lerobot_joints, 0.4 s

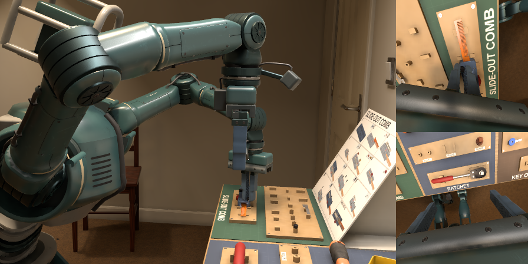R joints 144 39 -117 95 -50 98 -132, 414 -202 251, 0 0 -100, 0 -100 0, 110. L joints 119 47 -120 105 107 -78 113, 451 226 42, 0 0 -100, -88 47 0, 9. Torso joints 255. Base. Camera 403 -1007 432, -7 98 -18, 100 8 2
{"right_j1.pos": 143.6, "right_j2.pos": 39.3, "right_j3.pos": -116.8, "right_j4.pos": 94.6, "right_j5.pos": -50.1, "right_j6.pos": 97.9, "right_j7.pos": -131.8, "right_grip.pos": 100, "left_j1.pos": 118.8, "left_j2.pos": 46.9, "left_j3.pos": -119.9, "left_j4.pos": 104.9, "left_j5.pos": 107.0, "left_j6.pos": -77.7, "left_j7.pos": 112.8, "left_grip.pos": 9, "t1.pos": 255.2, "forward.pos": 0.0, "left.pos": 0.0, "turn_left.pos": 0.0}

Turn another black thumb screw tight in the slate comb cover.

{"right_j1.pos": 143.6, "right_j2.pos": 39.4, "right_j3.pos": -116.8, "right_j4.pos": 94.7, "right_j5.pos": -50.1, "right_j6.pos": 97.9, "right_j7.pos": -131.8, "right_grip.pos": 100, "left_j1.pos": 115.2, "left_j2.pos": 48.2, "left_j3.pos": -115.2, "left_j4.pos": 105.0, "left_j5.pos": 104.7, "left_j6.pos": -80.4, "left_j7.pos": 57.3, "left_grip.pos": 0, "t1.pos": 255.7, "forward.pos": 0.0, "left.pos": 0.0, "turn_left.pos": 0.0}
